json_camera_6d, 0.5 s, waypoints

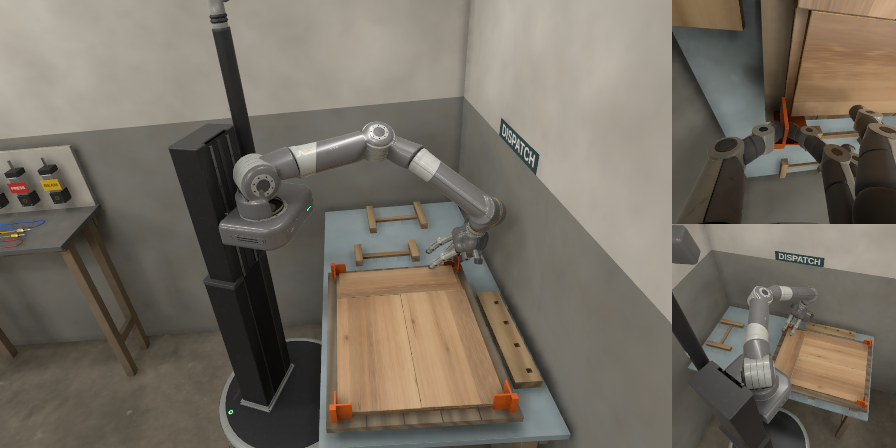R 424 118 1486, -8 56 82, -100 -3 -8, 0, tips 0 -12 175, 30 94 177, 0 10 177, -30 95 175. Base. Camera 1041, -9 -84 -53
{"arm": {"position": [0.424, 0.118, 1.486], "rotation": [0.021, 0.827, -0.561, -0.997, -0.027, -0.076], "gripper": 0.000, "thumb": [0.000, -0.012, 0.175], "index": [0.030, 0.094, 0.177], "middle": [0.000, 0.010, 0.177], "ring": [-0.030, 0.095, 0.175]}, "base": [0.000, 0.000, 0.000]}

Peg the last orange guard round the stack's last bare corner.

{"arm": {"position": [0.421, 0.128, 1.489], "rotation": [0.045, 0.853, -0.520, -0.998, 0.020, -0.054], "gripper": 0.000, "thumb": [0.000, 0.014, 0.161], "index": [0.030, 0.094, 0.177], "middle": [0.000, -0.030, 0.152], "ring": [-0.030, 0.095, 0.176]}, "base": [0.000, 0.000, 0.000]}
